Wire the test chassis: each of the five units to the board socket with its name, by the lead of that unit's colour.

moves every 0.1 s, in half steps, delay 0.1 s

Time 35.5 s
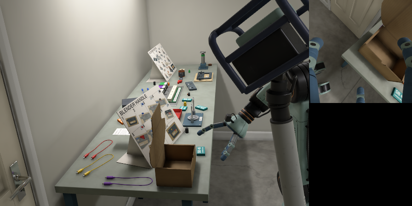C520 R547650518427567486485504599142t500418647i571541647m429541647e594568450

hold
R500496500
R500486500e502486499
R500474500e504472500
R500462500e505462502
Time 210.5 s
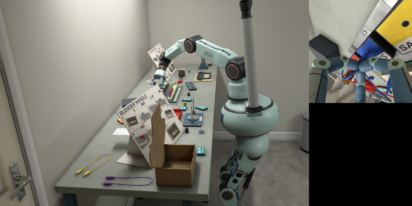C520 R491675793466578448594527479002t500489633i505503630m492505633e558592759

Rt500507495i494497496m510494492
hold
hold
hold
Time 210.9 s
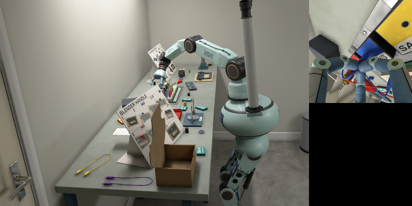C520 R491675793466578448594527479001t500489633i505502630m492505633e558592759

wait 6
R500506500t500510493i491495493m514491488
R503510501t500512492i489494491m516490486
R503512501t500512491i488494491m517490485
R500514500
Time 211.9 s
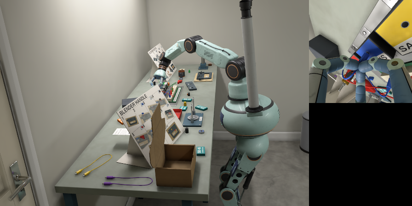C520 R491675793466578448594527479001t500489633i505502629m492505633e558593759

R500518500
R500520500
R500518504
R501512506
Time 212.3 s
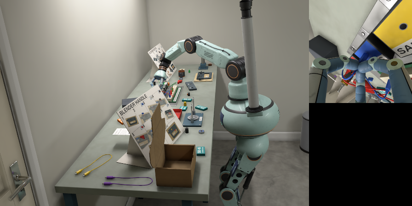C520 R491677793466578448594527479001t500489633i504502629m491505633e557594760

hold
hold
R501506502
R501502502
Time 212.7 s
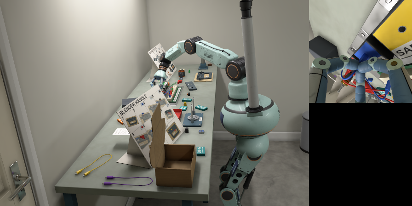C520 R491677793466578447594527479001t500489633i504502629m491505633e557595760

R500500500
R500498500
R501496502t500511492i491495493m516491487
Rt500509494i493497495m513492489
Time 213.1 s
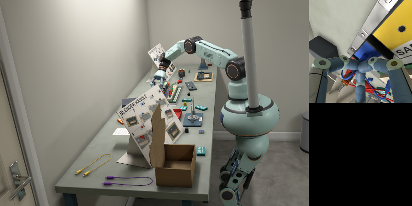C520 R491676793466578447594527479001t500489633i504502629m491505634e557594760

Rt500506495i497499497m509494492
Rt500498498i505504501m500499496
Rt500493500i511507503m493503499
Rt500492500m492504499
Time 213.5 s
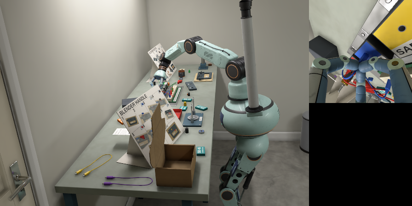C520 R491676793466578448594526479003t500489632i506503630m492506632e557594760

Rm492504500
Rm496502501
Rt500500501
Rt500501500
Rm501500500
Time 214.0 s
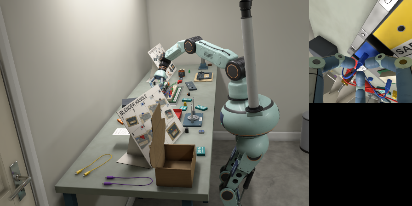C520 R491676794466578448594527479020t500482632i515509633m484509633e558594760

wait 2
R499486498t500495500i505503500m496502500
R502470499
R502460499
R503456501
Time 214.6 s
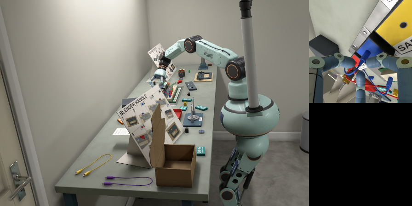C520 R491672793466578448594527479028t500478632i519511633m481511633e558591759

R508442498503496503500
R517424499509492505500
R531414497519486507500
R544410495525482511500
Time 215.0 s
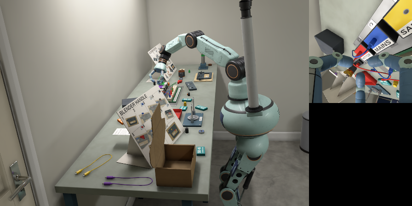C520 R493661793466579449594529482030t500477632i520512633m480511633e560583757

R550420495527478512500
R553430496528476509500
R551440496530476508500
R551444496530474508500
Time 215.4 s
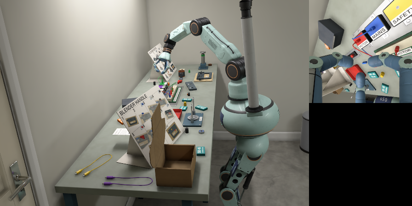C520 R503643792466585460592538503030t500477632i520512633m480511633e568562747

R551446496527474507500
R551450496527474505500
R549456497527474505500
R547458498526472504500
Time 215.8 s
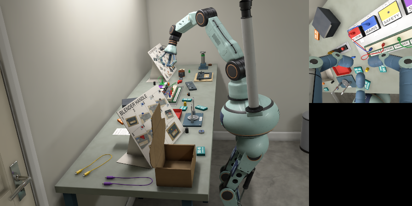C520 R514632792467591473587540529030t500477632i520512633m480511633e576548737

R547458498528472503500
R547462498526472504500
R550464499525470502500
R547466498524470500500
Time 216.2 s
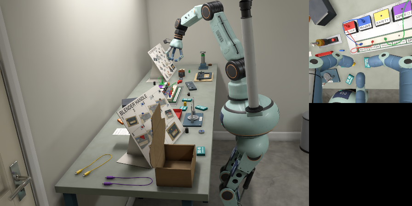C520 R526622792469594486575533556030t500477632i520512633m480511633e585538725

R546468499524470500500
R544470500524468500500
R545474502523468498500
R543476502521468497500
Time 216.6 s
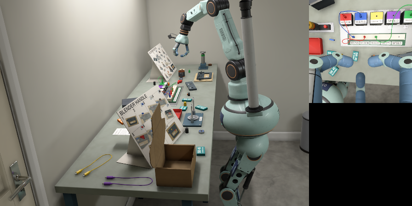C520 R535616792470595496562523575030t500477632i520512633m480511633e590534718

R541480503519468498500
R539484504518468496500
R539486504518466496500
R537490503518464496500
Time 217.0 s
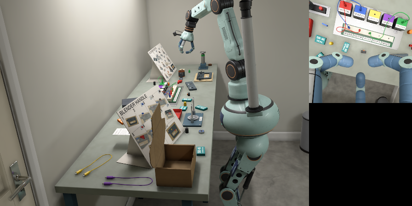C520 R545611792472596504539508592030t500477632i520512633m480511633e595531711

R536494506515464495500
R534496507514464496500
R530500508511466495500
R527502507511468495500
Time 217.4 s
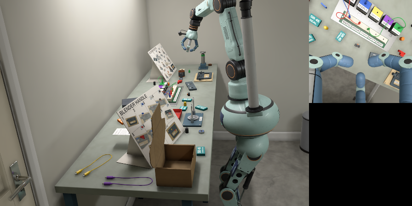C520 R552610793473596507516498599030t500477632i520512633m480511633e596530709

R520504506509474496500
R513504505505482498500
hold
R501502502500498500500
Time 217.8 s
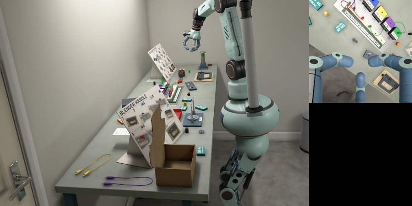C520 R556611795474596507496491600030t500477632i520512633m480511633e597530709

R500500500
hold
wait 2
B500502500
B499503500
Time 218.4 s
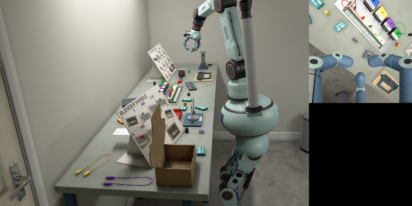C520 R557611795474596507495491600030t500477632i520512633m480511633e597530709

B499505500
B499506500
B499508500
B498509500
